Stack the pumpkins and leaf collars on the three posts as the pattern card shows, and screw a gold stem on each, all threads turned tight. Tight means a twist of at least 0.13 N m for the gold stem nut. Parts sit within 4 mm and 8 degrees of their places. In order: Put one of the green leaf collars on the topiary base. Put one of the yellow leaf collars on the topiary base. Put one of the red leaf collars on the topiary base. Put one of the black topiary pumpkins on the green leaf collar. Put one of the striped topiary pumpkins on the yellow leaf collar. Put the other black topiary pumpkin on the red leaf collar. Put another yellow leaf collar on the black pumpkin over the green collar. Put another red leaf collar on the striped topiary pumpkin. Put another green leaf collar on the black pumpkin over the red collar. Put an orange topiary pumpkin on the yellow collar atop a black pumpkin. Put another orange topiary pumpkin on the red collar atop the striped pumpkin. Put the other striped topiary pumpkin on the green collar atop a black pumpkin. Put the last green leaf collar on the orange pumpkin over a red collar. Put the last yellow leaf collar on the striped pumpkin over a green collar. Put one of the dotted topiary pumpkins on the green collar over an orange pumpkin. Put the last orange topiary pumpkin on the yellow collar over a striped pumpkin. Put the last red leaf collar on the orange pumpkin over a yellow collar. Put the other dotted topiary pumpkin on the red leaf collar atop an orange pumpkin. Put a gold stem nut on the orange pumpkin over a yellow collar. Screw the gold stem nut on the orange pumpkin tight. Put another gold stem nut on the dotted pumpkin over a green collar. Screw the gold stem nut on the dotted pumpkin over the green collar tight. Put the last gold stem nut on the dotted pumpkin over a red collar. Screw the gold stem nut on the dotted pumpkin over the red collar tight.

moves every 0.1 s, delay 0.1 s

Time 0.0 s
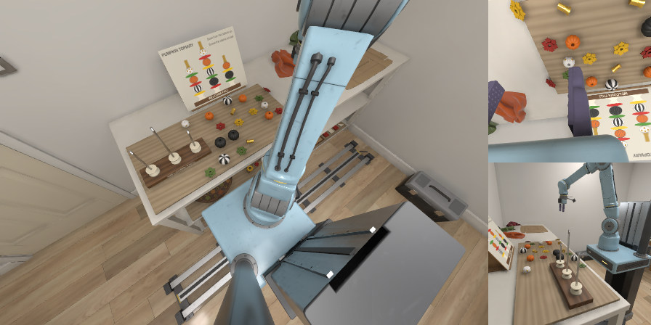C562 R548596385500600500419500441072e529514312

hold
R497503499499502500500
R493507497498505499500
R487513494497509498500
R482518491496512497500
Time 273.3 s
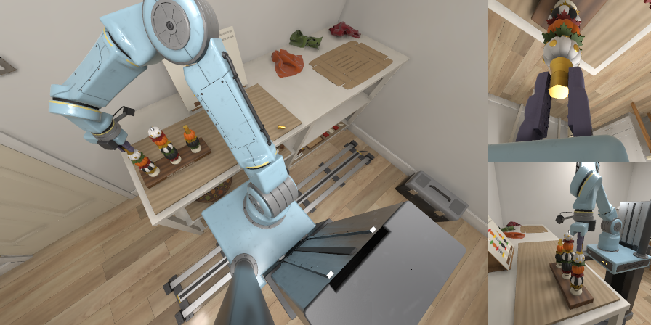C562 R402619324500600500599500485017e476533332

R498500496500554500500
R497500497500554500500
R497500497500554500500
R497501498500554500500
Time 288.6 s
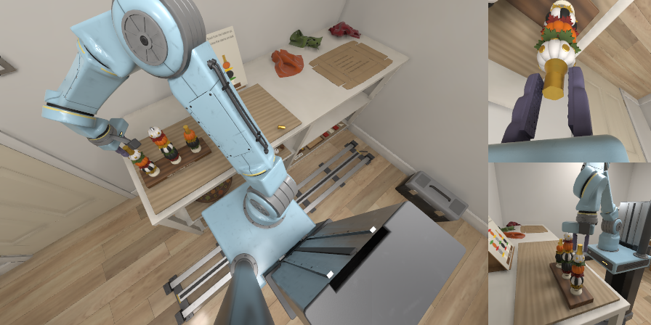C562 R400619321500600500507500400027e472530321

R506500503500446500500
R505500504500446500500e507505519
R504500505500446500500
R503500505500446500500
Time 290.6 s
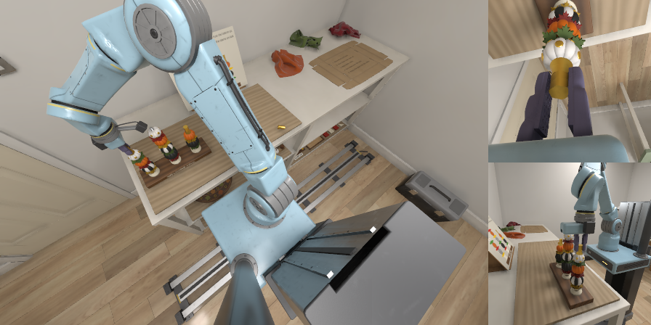C562 R401619322500600500548500412017e473530323

R495501499500555500500e494499489
R495501500500555500500
R496501501500556500500
R496501502500556500500
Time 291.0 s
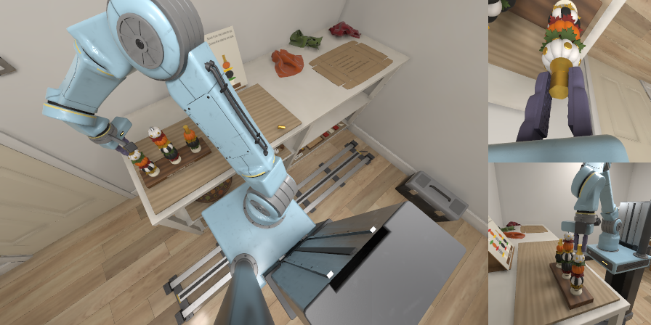C562 R399619322500600500468500405017e471529317

R497501503500556500500
R497501503500557500500
R498501504500557500500
R499501504500557500500
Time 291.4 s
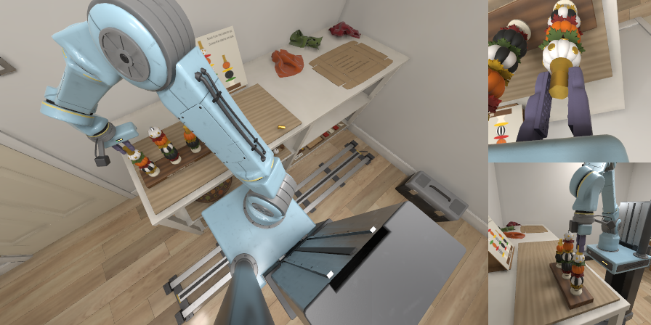C562 R398619323500600500404500471017e468528310

R500501504500557500500
R501501503499556500500
R502501503500557500500
R502501503500556500500
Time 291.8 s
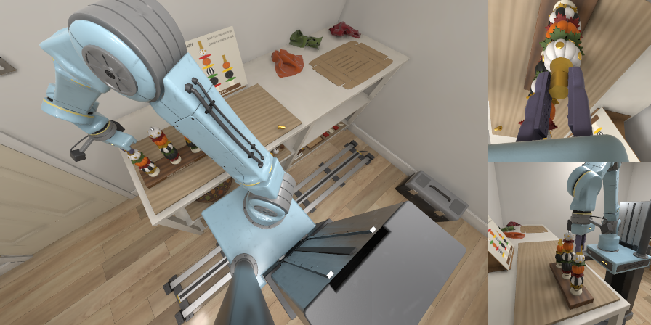C562 R398619325500600500415500553017e466528304

R503501502500557500500e498499490
R503501501500545500500
R501501500500521500500
hold
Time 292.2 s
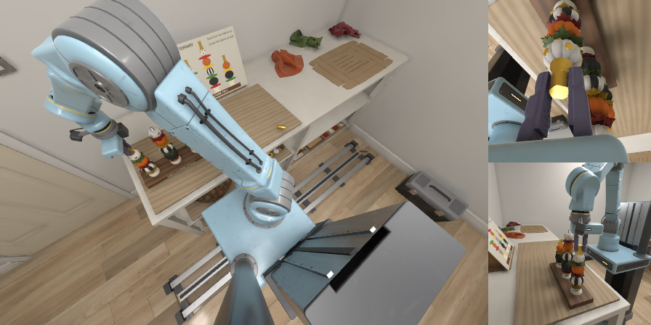C562 R399619326500600500467500594017e465528301

hold
R499501500500498500510
R499501500500493500500
R497501500500475500500
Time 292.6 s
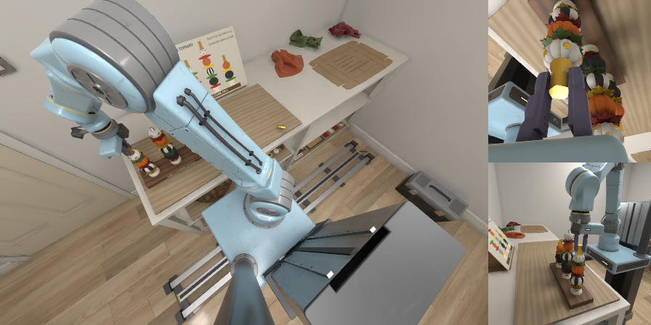C562 R399620326500600500470500595025e465528301

R495500501500456500500
R494500499500447500500
R495500497500445500500
R497500495500446500500
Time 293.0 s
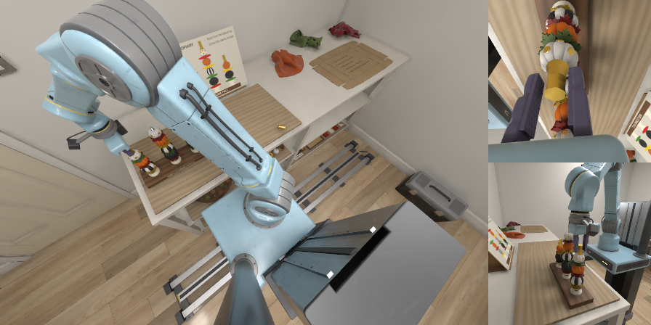C562 R398620326500600500425500566027e465529305

R498500495500447500500
R499500494500446500500
R501500494500446500500
R502500494500446500500
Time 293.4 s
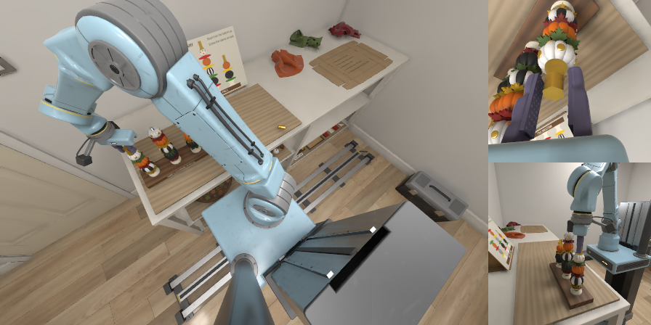C562 R397620323500600500402500481027e467529311

R503500495500447500500
R504500495500446500500
R505500496500446500500
R506500497500446500500e508501516
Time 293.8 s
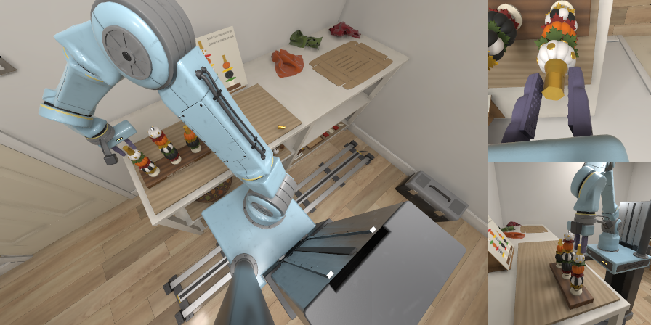C562 R398620322500600500438500422027e469529314

R506500499500446500500
R505500502500446500500
R504500504500451500483
R502500504500470500500
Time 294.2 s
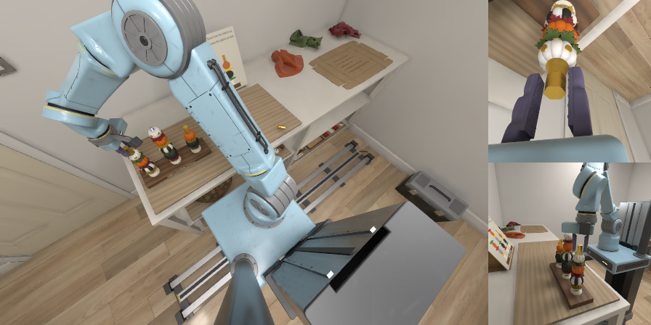C562 R400620321500600500514500401027e472530321

R500500502500496500500
R498500500500522500500
R497500500500542500500
R496500500500551500500
